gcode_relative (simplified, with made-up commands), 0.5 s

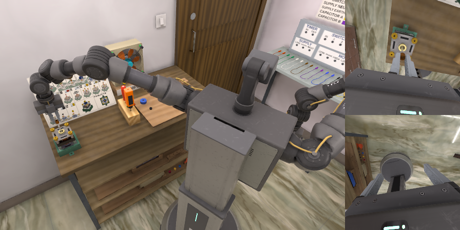R 342 -180 914, 0 0 -100, 0 -100 0, 110. L -285 758 1019, 0 1 -100, 94 -34 0, 14. Base. Camera -587 -133 1762, 61 42 -67, 58 -81 2

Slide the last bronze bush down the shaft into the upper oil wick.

T2 G91 G1 X-0.2 Y0.4 Z-27.3 A0.0 B0.0 C0.0 S7.0
